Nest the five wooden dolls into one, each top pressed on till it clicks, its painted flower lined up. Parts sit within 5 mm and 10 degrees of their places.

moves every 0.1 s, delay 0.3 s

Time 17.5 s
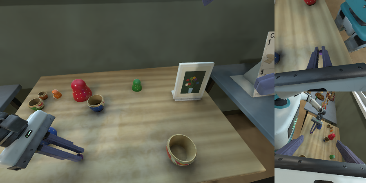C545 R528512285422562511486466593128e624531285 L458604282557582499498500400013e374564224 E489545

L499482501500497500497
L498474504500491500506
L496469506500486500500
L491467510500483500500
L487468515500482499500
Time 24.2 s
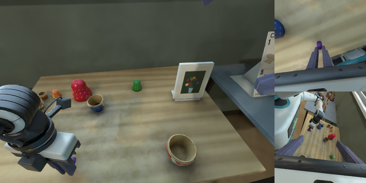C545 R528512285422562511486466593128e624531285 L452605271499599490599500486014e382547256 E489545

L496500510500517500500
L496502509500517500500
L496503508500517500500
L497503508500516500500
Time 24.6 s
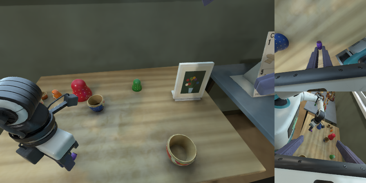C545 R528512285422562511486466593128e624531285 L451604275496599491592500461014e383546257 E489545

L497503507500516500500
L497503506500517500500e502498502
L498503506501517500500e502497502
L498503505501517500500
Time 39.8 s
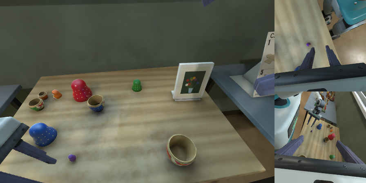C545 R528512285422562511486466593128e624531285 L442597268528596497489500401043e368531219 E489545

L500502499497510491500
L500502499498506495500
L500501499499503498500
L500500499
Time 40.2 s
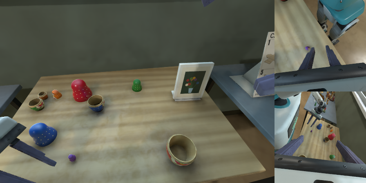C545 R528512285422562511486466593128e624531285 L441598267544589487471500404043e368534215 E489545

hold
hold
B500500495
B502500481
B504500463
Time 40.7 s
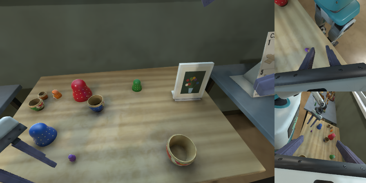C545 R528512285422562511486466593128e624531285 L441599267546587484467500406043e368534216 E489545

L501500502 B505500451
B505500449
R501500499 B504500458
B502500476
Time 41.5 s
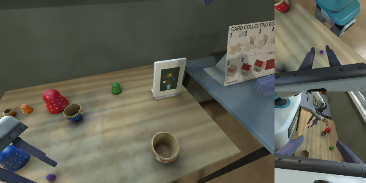C545 R528512285422562511486466593128e624531284 L441598267546587484467500406043e368534216 E489545

hold
E508501
E531502
E564505
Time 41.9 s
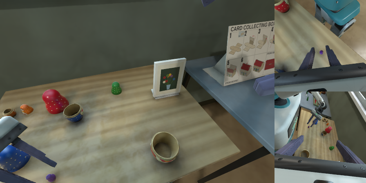C545 R528512285422562511486466593128e624531285 L441599267546587484467500406043e368534216 E489545

E596507
E616509
E620509
E607509
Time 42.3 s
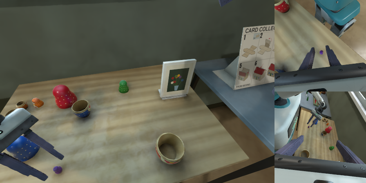C546 R534512283424562519496466594128e629531271 L446598274544587479457500410043e367534231 E496545

E578506
hold
hold
hold
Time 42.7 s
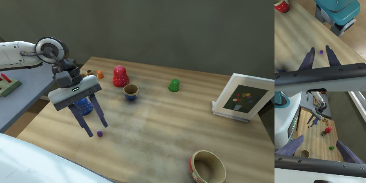C548 R556511262442562553542466584128e634530206 L474598297529587460419500441043e385533296 E524548

hold
hold
hold
hold
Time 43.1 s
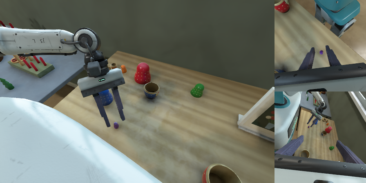C549 R560511254451562561554466577128e629530187 L485597300522587457411500454043e396533314 E533548

L499507499500500500496
L499513499500499500500
L499515499
L499513500
L500508500
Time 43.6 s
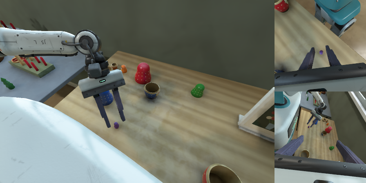C549 R560511254451562561554466577128e629530187 L484599300522587456411500454043e396533314 E533548

hold
L500500500
hold
hold
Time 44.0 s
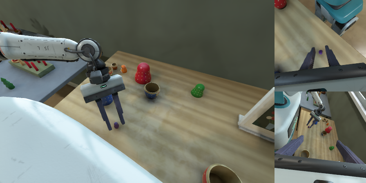C549 R560511254451562561554466577128e629530187 L484604300523587457411500454039e396534314 E533548

hold
L500500500500500500472
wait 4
L500500500500500500496
hold
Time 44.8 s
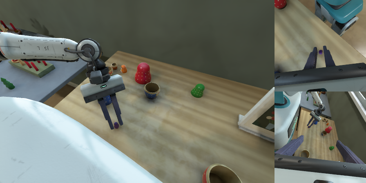C549 R560511254451562561554466577128e629530187 L484604300523587457411500454014e396534314 E533548

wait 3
L500494500501499500500
L500487501501497500500
L500483501500491500500
L501482502500486500500
L501480504500483500500
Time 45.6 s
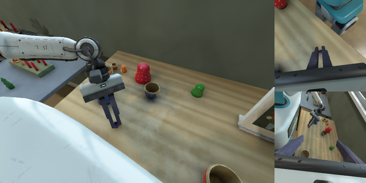C549 R560511254451562561554466577128e629530187 L484602300523588458412500452013e396534313 E533548

L500478507499482500500
L500478510499482500500
L500479512500482500500
L499481515500482500500
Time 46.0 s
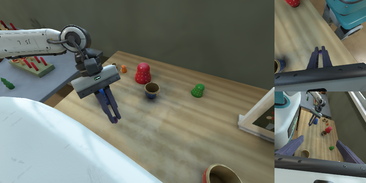C549 R560511254451562561554466577128e629530187 L485593302532588464424500434013e391534308 E533548

L498482518500481500500
L498485520500481500500
L498487522500482500500
L498489524500482500500
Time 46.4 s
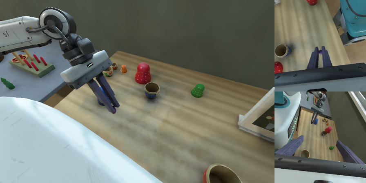C549 R560511254451562561554466577128e629530187 L484585308541588474446500416013e386535302 E533548

L498492524500482500500
L497494525500481500500
L497495525500481500500
L497496526501482500500
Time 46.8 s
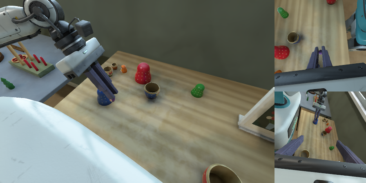C549 R560511254451562561554466577128e629530187 L483579317546588486471500404013e384536299 E533548

L496498526501482500500
L496499526500481500500
L497499526500481500500
L497499526501482500500
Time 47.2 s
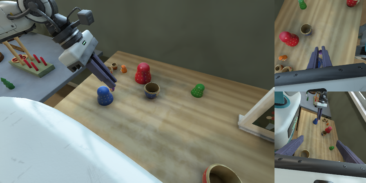C549 R560511254451562561554466577128e629530187 L482577329548587500499500400013e383536297 E533548

L496500526501482500500
L496500525500481500500
L496500525500481500500
L496500526500482500500
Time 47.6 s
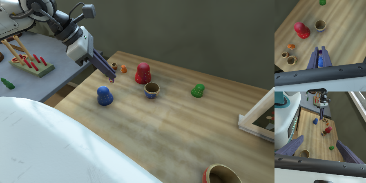C549 R560511254451562561554466577128e629530187 L480577340547587513527500404013e383536297 E533548

L496500526501482500500
L496500526501481500500
L495500526500481500500
L495500525500481500500
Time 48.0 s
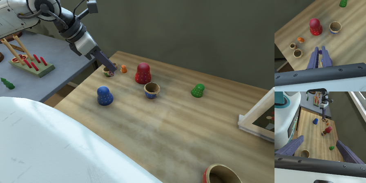C549 R560511254451562561554466577128e629530187 L478577351541587525553500415013e385535300 E533548

L495500525501481500500
L495500525501482500500
L495500525500482500500
Re499500500 L496501525500481500500e513492514
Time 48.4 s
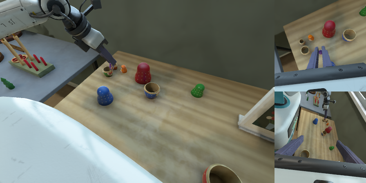C549 R560511254451562561554466577128e629530187 L476577363532587536575500434013e388534304 E533548

L496502525500481500500
L495502525501482500500
L494505524500482501500
L495505524500481500500
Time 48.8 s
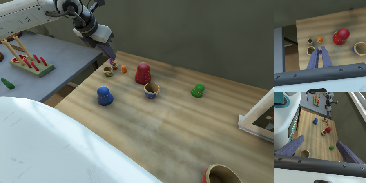C549 R560511254451562561554466577128e629530187 L474577374521587544591499458013e393532310 E533548

L496506524500481500500
L495508523501482500500
L495511522501482500500e519494513
L496513520500482500500e520494513
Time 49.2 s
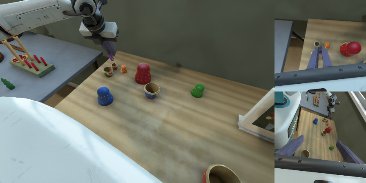C549 R560511254451562562554466577128e629530187 L471579385508588548599499485013e399530316 E533548

L496514518500482500500e520500513
L497517513500481500500e520501512
L497518510501481500500e521502512
L498515506501482500500
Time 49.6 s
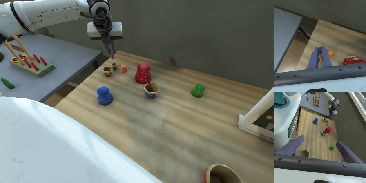C549 R560511254451562561554466577128e629530187 L469584394494588548599500513013e408528322 E533548

L498514502500483500500
L498511501500487500500
L499508501500492500500
L500504500
